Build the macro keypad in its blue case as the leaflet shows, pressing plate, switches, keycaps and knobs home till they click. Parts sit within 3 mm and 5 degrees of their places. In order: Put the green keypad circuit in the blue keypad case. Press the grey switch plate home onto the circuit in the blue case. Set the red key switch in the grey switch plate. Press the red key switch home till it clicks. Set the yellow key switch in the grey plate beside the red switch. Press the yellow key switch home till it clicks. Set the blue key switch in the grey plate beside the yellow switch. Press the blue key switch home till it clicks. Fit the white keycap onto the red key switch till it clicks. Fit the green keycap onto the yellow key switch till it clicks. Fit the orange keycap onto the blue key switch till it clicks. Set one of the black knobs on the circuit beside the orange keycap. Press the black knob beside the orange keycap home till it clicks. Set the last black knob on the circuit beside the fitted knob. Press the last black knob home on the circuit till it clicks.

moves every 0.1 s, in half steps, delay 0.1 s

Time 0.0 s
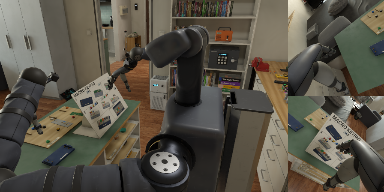C523 R465600513500600500405500530096t515488623i521606624m504606625r487607622l472604602e568556517 L397591402500600500595500470096t515512623i521394624m504394625r487393622l472396602e429574320

hold
B500500498
B500500492
B500500483
B500500474
R503500502 B500500466
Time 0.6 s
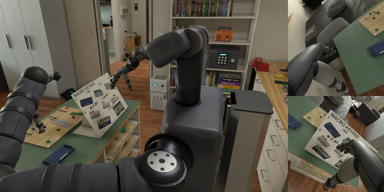C523 R471600517500600500406500535096t515488623i521606624m504606625r487607622l472604602e574556516 L398591408500600500594500466096t515512623i521394624m504394625r487393622l472396602e427574325

L502500504 B500500459
B500500452
B500500445
R502500501 B500500439
L502498501 B500500434
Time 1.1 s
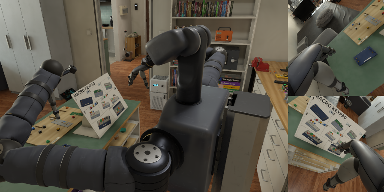C523 R498600528500600500415500552096t515488623i521606624m504606625r487607622l472604602e599557507 L406592436500600500586500448096t515512623i521394624m504394625r487393622l472396602e418574349

R503500500 B500500430
B500500426
B500500423
B500500420
B500500418
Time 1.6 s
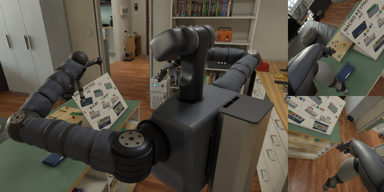C523 R541600535500600500433500574096t515488623i521606624m504606625r487607622l472604602e632557487 L427591473500600500567500426096t515512623i521394624m504394625r487393622l472396602e413574386

B500500418
B500500419
R501498498 L501500498 B500500420
B500500422
B500500425
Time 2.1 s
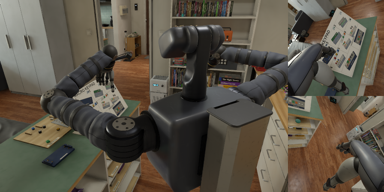C523 R588600529500600500459500591096t515488623i521606624m504606625r487607622l472604602e660557455 L460591505500600500542500409096t515512623i521394624m504394625r487393622l472396602e421574426

B500500428
B500500433
B500500439
R497500500 B500500445
B500500451
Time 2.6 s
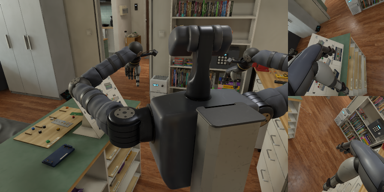C523 R623600514500600500482500598096t515488623i521606624m504606625r487607622l472604602e674557424 L493591522500600500518500402096t515512623i521394624m504394625r487393622l472396602e435574455

L497500500 B500500458
B500500465
L496500499 B500500473
R497498500 B500500482
B500500490
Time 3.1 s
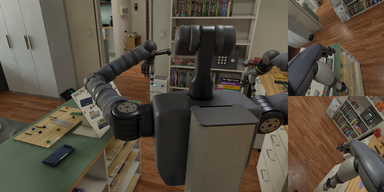C523 R638600503500600500494500600096t515488623i521606624m504606625r487607622l472604602e678557408 L510591527500600500506500400096t515512623i521394624m504394625r487393622l472396602e445574468

R496500502 L497500500
hold
hold
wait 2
Li499500500m500505500r500501500
Li497500500m500529496r500518501l500505503
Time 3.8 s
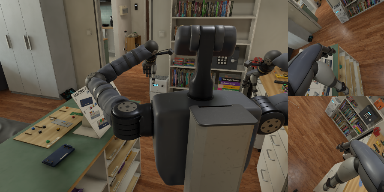C523 R638600503500600500495500600096t515488623i521606624m504606625r487607622l472604602e678556407 L511591527500600500505500400096t515512623i521394624m504394625r487393622l472396602e445574468

Li496500500m501554477r500547490l503533506
Li495500500m502553460r502563461l507560489
Lm502532455r503545449l507558460
Lr502519460l502530455
Ll501506469
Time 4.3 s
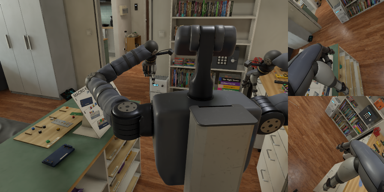C523 R638600503500600500495500600096t515488623i521606624m504606625r487607622l472604602e678556408 L510591527500600500505500400072t515512623i515395624m506456581r490459579l478462580e445574468

Lm500500496r500500497l501499491
R501500498 Lm500500499r500500495l501500496
Lr500499496
hold
Lr500500499l500500499
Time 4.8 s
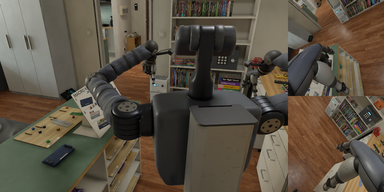C523 R639600503500600500495500600096t515488623i521606624m504606625r487607622l472604602e678557407 L511591527500600500505500400072t515512623i515395624m506456575r490459567l479461560e445574468

L500500500
hold
L499500502501500498500
L495502503502502494500
L489504507503504490500
L483504512505506487500
L476504514509508482500
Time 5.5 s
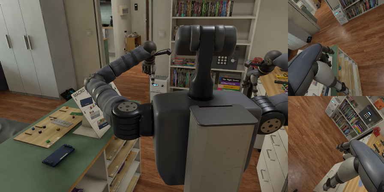C523 R639600503500600500495500600096t515488623i521606624m504606625r487607622l472604602e678557407 L509592528505600502503502400072t515512623i515395624m506456575r490460566l479461560e441577466

L469502517513508477500
L461500518515508474500
L451494517521508473500
L442488516525506474500
L430482511530506475500
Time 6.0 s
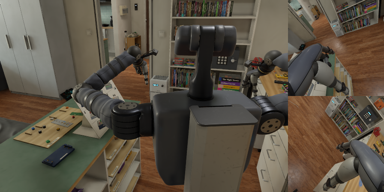C523 R639600503500600500495500600096t515488623i521606624m504606625r487607622l472604602e678557407 L500591534528595516497517402072t515512623i515395624m506456575r490460566l479461560e427587454

L422474505534504476500
L414464496540502478500
L410454488545502484500
L409446477547502491500
R500500500 L411438464549500495500
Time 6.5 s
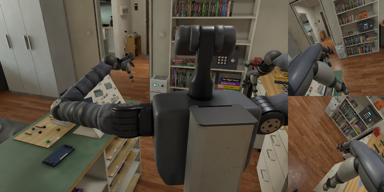C523 R638600503500600500495500600096t515488623i521606624m504606625r487607622l472604602e678557407 L478581534544577547500552415072t515512623i515395624m506456575r490460566l479461560e412592429

L414438454549498503500
L418458449540496514500
L424482448527494524500
L433496450519492530500
L446498453515494532500
